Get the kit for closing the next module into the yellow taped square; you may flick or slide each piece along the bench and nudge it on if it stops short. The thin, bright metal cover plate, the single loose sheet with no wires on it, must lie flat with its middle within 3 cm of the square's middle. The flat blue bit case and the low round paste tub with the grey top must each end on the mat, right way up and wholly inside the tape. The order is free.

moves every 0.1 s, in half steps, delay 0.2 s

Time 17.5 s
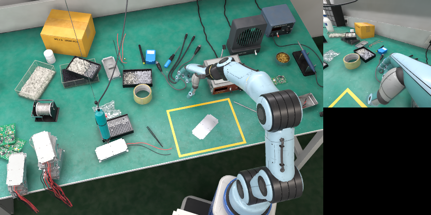C559 R529843487456587478455500590060t518503649i518608650m507552588r488547579l474547571e591731388

R439486614499528510500
R439488612499528510500
R439492612501530513500
R435498611501530513500
R433508611499532512500
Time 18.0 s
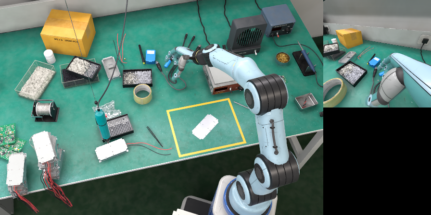C559 R515840511447583486474499597061t518502648i518610649m507552588r488547579l475547571e584735404

R433520606499532512500
R438536595499532512500
R444546578499528510500
R458546555498522508500
R472538536499516504500
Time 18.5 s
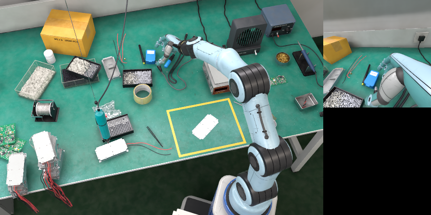C559 R501844533438579497495500600061t518502648i518610649m507552588r488547579l475547571e575744419

R487524519
hold
hold
hold
hold
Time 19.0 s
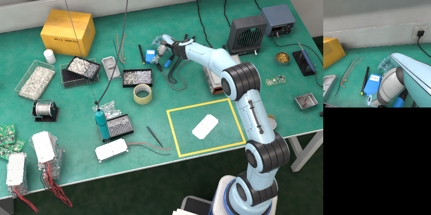C559 R497849538437577501502500600061t518502648i518610649m507552588r488547579l475547571e572749423

R501514498
R501528498501502502500
R501538498
R501534498500502500500
R501524498
hold
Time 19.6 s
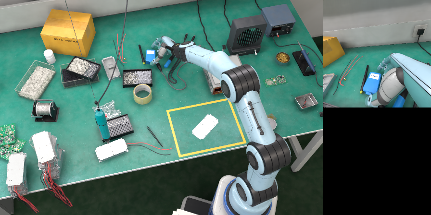C559 R497854538436577502503500600061t518502648i518610649m507552588r488547579l475547571e572753423

hold
hold
Ri500497500
R500502500t500503499i500494500
Ri500494500
R500504500t500504500i500494500
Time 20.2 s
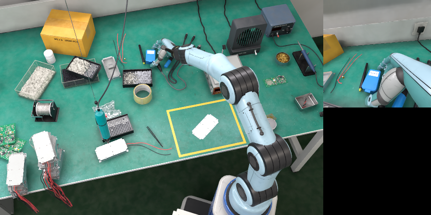C559 R497856538437577502503500600060t518502648i518608649m507552588r488547579l475547571e571754423

Rt500505500i500494500e499498504
Rt500506500i500494500
Ri500494500
Rt500505500i500495500
Rt500505500i500495500
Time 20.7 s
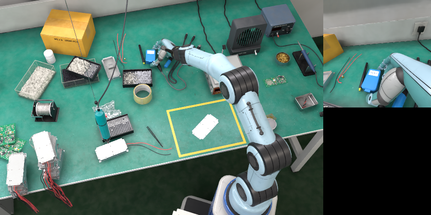C559 R497857538437577502503500600048t518509648i518598649m507552588r488547579l475547571e571754423

Rt500501500i500499500
Rt500507500i501493500m500500499r500501498l500500499
R500498500t500515500i501486499m500500496r500500496l500500497
R500492500t501520499i502480498
R500484500m500500496r500500496l501500497
R500472500t501521498i501479497m500500496r500500496l501501497
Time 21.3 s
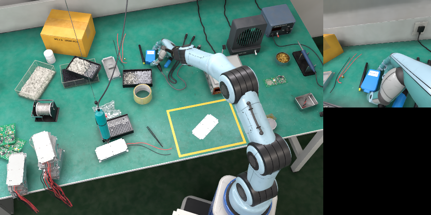C559 R497856538437577502503500600043t518512648i518595649m507552585r488548576l475547569e571754423

R500466500i501480497m500500496l501501497
R500472500m500500496r500500497l500501497
Rm500500496r500501497l500500497
hold
Rm500500497r500501497l500501497
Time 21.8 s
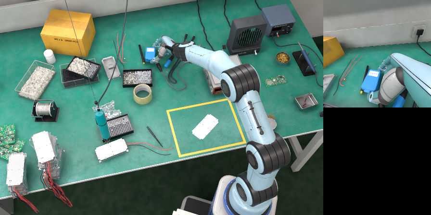C559 R497851538437577502504500600043t518513648i517595649m507552579r489548571l475548564e571750423

hold
Rt502521498m500501498r499501498
R503490495
R506476485
R516462465500496500500m500501499r500502499l500501499
R527454439500494500500
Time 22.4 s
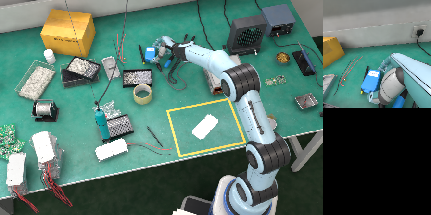C559 R497851537437577502503500600043t518513648i517595649m507553575r488549568l474549561e572749422

R538456413500492500500
R545462394500492500500
R550476383500492500500
R551488379500492500500
R551500377498492499500e546478398
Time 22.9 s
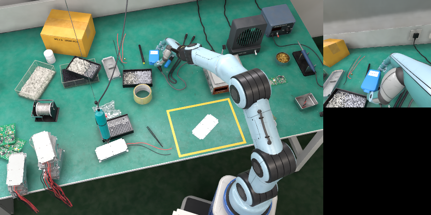C559 R504842522437577500499500600044t518513648i517595649m507554575r488551567l474550560e580741405

R552510375498492499500e543484402
R554516376498492499500e543488402
R552520375498492499500
R551522377498492499500
R551524377
